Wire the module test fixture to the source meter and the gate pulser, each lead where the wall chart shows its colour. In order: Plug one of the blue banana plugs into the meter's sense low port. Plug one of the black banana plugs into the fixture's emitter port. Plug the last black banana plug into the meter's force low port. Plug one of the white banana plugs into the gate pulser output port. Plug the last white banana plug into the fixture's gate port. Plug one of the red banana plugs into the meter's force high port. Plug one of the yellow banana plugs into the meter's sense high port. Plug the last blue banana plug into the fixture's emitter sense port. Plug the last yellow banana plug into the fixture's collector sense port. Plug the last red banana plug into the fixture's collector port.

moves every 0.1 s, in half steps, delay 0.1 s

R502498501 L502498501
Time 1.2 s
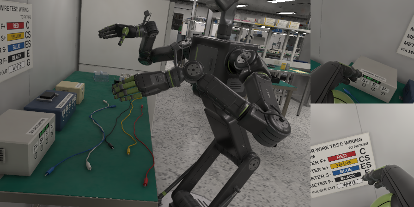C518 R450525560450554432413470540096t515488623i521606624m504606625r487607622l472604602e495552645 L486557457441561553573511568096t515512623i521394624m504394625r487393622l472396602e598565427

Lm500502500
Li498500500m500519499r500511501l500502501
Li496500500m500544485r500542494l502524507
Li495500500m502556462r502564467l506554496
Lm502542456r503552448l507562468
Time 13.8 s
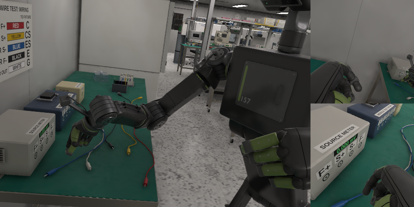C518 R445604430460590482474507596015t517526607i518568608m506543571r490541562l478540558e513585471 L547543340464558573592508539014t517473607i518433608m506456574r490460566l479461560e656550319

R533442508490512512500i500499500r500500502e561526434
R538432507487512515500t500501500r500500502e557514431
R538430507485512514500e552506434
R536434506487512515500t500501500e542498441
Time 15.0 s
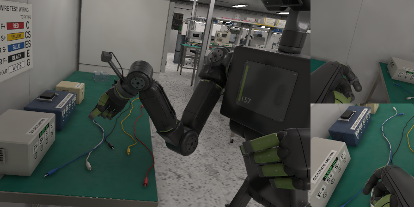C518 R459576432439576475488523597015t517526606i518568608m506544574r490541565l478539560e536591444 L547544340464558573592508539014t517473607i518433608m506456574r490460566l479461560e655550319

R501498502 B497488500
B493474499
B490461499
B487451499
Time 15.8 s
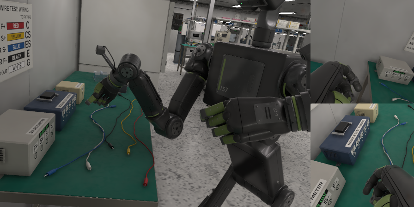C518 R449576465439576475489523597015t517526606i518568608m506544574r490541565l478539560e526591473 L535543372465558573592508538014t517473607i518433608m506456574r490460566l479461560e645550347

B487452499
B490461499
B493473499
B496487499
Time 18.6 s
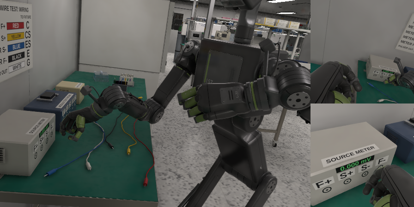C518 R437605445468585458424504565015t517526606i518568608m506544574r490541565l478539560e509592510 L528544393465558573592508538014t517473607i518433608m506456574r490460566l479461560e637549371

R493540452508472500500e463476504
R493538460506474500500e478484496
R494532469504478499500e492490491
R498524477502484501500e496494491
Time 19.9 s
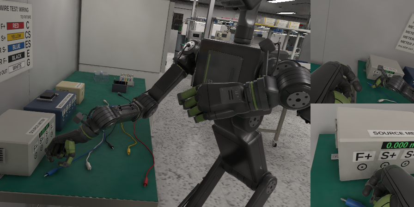C518 R434621431480588458410500544011t517529606i518565607m506544574r490541565l478539560e502586508 L528544393465558573592508538014t517473607i518433608m506456574r490460566l479461560e637550371

R498522499t500501501i500499501m500500501l501500500
R499516502t500501499i500496499m500500499
R501508502t500498501i500501501m500500501
R501502502
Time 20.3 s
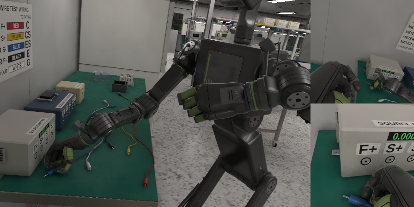C518 R433627430478588458411500545006t517532606i518562607m506543573r490541565l479539559e503586506 L528544393465558573592508538014t517473607i518433608m506456574r490460566l479461560e637550371

Rt500499501
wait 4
R501496502
hold
hold
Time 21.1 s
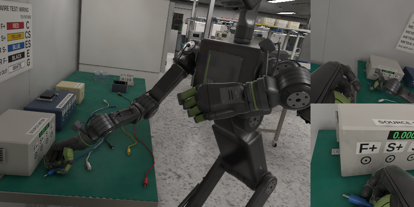C518 R433627429478588458411500545008t517530606i518564608m506543574r490541565l479539559e503586506 L528544393465558573592508538014t517473607i518433608m506456574r490460566l479461560e637550371

hold
R501502504
hold
R499502502
hold
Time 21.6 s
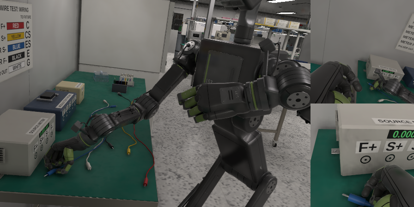C518 R433627430479588458411500545008t517530606i518564608m506543574r490541565l479539559e503586506 L528544393465558573592508538014t517473607i518433608m506456574r490460566l479461560e637550371

hold
hold
R501500502
R501502502
hold
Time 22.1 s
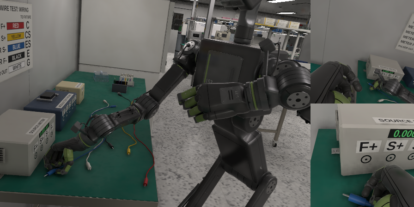C518 R433628430478588458411500545008t517530606i518564608m506543574r490541565l479539559e503586506 L528544393465558573592508538014t517473607i518433608m506456574r490460566l479461560e637550371

hold
hold
R501502502
R501504502
hold
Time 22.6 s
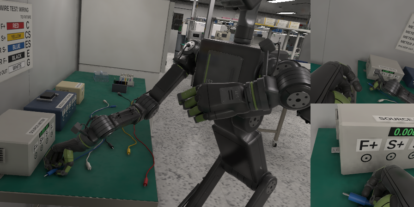C518 R433628430478588458411500545008t517531606i518564608m506543574r490541565l479539559e503586506 L528544393465558573592508538014t517473607i518433608m506456574r490460566l479461560e637550371

hold
R499502502t500505500i500495500
R499504502
hold
Ri501495500
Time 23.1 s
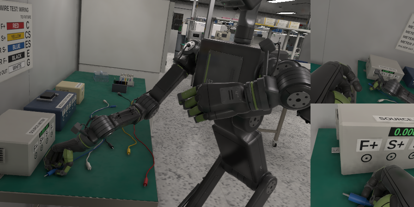C518 R433628429478588458411499545004t518533606i518561608m506543574r490541565l479539559e503586506 L528544393465558573592508538014t517473607i518433608m506456574r490460566l479461560e636550371

Rt499500500
Rt500500499i501498499m500500499
Rt500504497i500496497m500500497r500500498l500500498
R503504503t501507496i501493496r500500497l500500497
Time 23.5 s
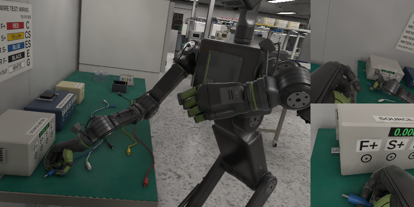C518 R433628430478588458411499545002t518534606i519558608m506543574r490541565l479539559e503586506 L528544393465558573592508538014t517473607i518433608m506456574r490460566l479461560e636550371

Rm500500497l501500497
Rt500508497i501492497m500500497r500500497l501501497
R503498503499502498500m500500497r500500497
R503478505493508494500m500500497l500500498
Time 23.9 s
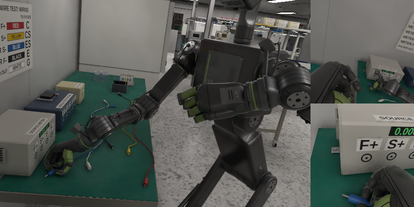C518 R433629429478588458411499545000t518535605i519558606m506544570r490541562l479539556e503586506 L528544393465558574592508538014t517473607i518433608m506456574r490460566l479461560e637550371

R504456509488516492500m500500497r500500497l500500498
R504450522484524489500t501505498i501495498m500500497l500500498
R509460534481528486500t501503499i501497499m500500497r500501497l500501498
R509472540481530486500m500500497e500508523
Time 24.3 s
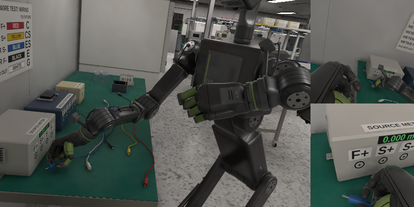C518 R434622431478586453416508554000t517535606i518558607m507544567r490541559l479540553e504587506 L528544393465558574592508538014t517473607i518433608m506456574r490460566l479461560e637550371

R511480543481528486500m500501498l500501499e489504532
R510480545481528488500t500505498i500495498m500501498r499501499l500501499e483500539
R512482545479528486500t500503498i500496498e481498543
R512484545479528486500t500504498r500501499l500501499e487500538
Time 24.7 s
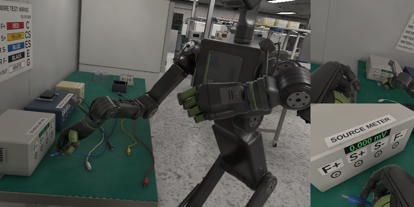C518 R436616440475580446432525569001t518535606i519558608m507544564r490542557l479541552e502588513 L528544393465558573592508538014t517473607i518433608m506456574r490460566l479461560e637549371

R512484545481528486500t501505497i501495497r500501499e498508529
R512484543481528486500t501504498i501497498
R512484543481528486500
R509484542479530486500
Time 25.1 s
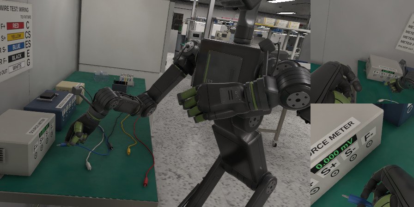C518 R438613449471574440452543576001t518535606i519558607m507545563r490543556l478542551e502590520 L528544393465558574592508538014t517473607i518433608m506456574r490460566l479461560e637550371

R503488540479530486500m500500501l500500501
R496494534481528486500
R487502530481528486500
R474512519482526489500
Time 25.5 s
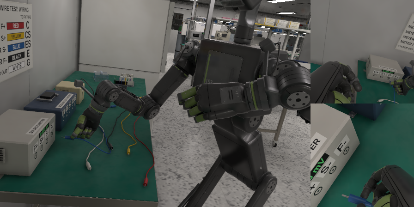C518 R439611456465569436471557577001t518535606i519558607m507545563r490543556l478542551e505593523 L528544393465558573592508538014t517473607i518433608m506456574r490460566l479461560e637550371

R462520510484524489500
R460522503486520492500
R466518501490514493500e488490490
R481508501495508496500i500496498l501500500
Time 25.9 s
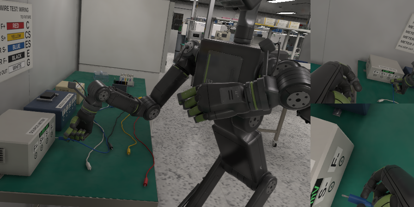C518 R431614459458563435493569572001t518535606i519558607m507545564r490543556l478542552e505592520 L528544393465558573592508538014t517473607i518433608m506456574r490460566l479461560e637550371

Ri500496499m500500499
hold
hold
R498502501
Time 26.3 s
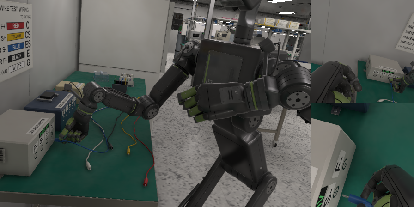C518 R429616459457563435497571571001t518535606i518558608m507545563r490543556l478542551e504591519 L528544393465558573592508538014t517473607i518433608m506456574r490460566l479461560e637550371

R496504501
R494504500500502500500
R494504500
R489502501
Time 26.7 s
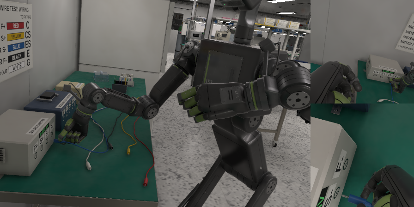C518 R428617459456563436497571571001t518535606i518558608m507545563r490543556l478542551e504591519 L528544393465558573592508538014t517473607i518433608m506456574r490460566l479461560e637550371

R487498502
R487498502
R487498502
hold
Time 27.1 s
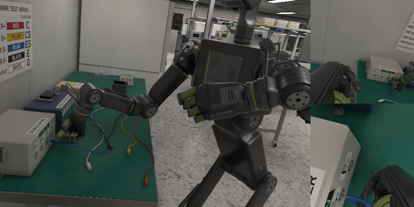C518 R425617459456563436497571571001t518535606i518558608m507545563r490543556l478542551e502590518 L528544393465558573592508538014t517473607i518433608m506456574r490460566l479461560e637550371

R498498501
hold
R499498502
Rt501504499i501495497m500500501r500500501
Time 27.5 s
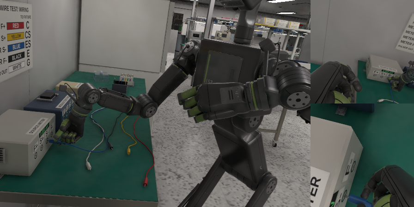C518 R424617459456563436497571571001t518535606i518558608m507545563r490543556l478542551e502589517 L528544393465558573592508538014t517473607i518433608m506456574r490460566l479461560e637550371

Rt501507497i501493495
R498498501i502492495
R491498502t501508497m500500499r500500499
R489496501t501509496i501491496
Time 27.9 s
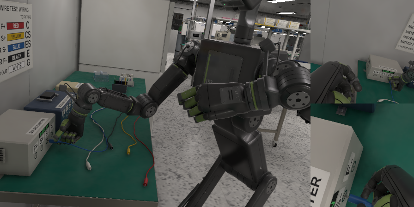C518 R424617458456563436497571571001t518535606i519557607m507545564r490543557l478542552e502589517 L528544393465558573592508538014t517473607i518433608m506456574r490460566l479461560e637550371

R487494500t502511495i502490495l500500499
R485494500t502512494i502488493
R487494500t502514493i503486492
Rt502515492i500483489r500501500
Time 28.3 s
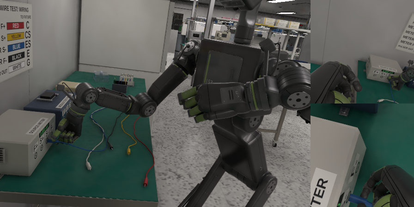C518 R422617458456563436498570571000t518536606i522558608m507545563r490543556l478542551e500588516 L528544393465558573592508538014t517473607i518433608m506456574r490460566l479461560e636550371

Rt503517491i498481486
R498496501499500502500i502481487
R499496502i503482487
Rt506516491
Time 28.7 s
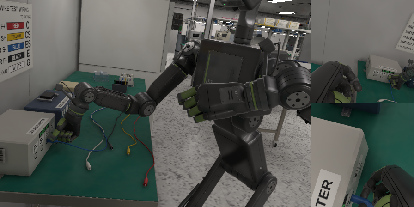C518 R421617458456563436498571571000t516537605i519558608m507545563r490543556l478542551e500588516 L528544393465558574592508538014t517473607i518433608m506456574r490460566l479461560e636550371

hold
R496496501
hold
R497498503
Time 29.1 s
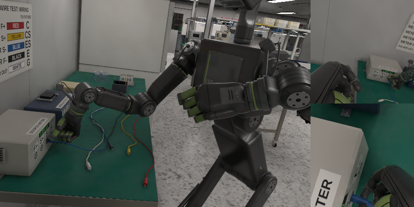C518 R421617458456563436497571571000t516537605i519558608m507545563r490543556l478542551e500588516 L528544393465558573592508538014t517473607i518433608m506456574r490460566l479461560e637550371

R501500504
R503502503
hold
Rt505514493i504484489
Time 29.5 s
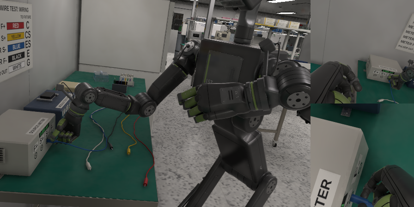C518 R421617458455562436497571571000t517536605i519558608m507545563r490543556l478542551e500588516 L528544393465558573592508538014t517473607i518433608m506456574r490460566l479461560e636550371

Rt505516492i504482488
R501500504t504512494i503486491
R499500504t501504498i501495497
R497498503t500499500i500501500
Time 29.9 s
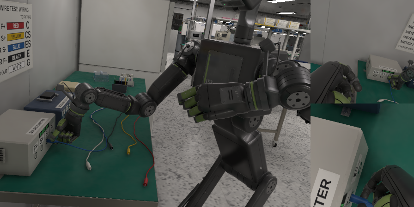C518 R421617458455562436497571571000t517536606i518557608m507545563r490543556l478542551e500588516 L528544393465558573592508538014t517473607i518433608m506456574r490460566l479461560e637550371

R499496504t500497501i500504500
R502494507t501495502i500505500
R506494508t501493500i499508499m500499505r500498503l500498504
R509490511i499506500m500498507r500499503l500499503
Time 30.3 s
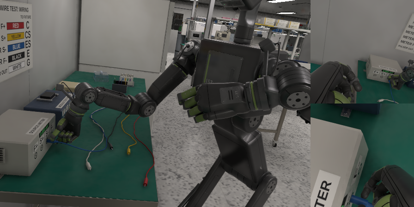C518 R421617459455562436497571571005t517533606i519561608m507545563r490543556l478542551e500588517 L528544393465558573592508538014t517473607i518433608m506456574r490460566l479461560e637550371

R509488511t500498500i499503500m500499509r500498506l501498506
R507488510m500500506r500499503
R506492508m500501504l500500503
R503496505m500500502r500500502l500500502
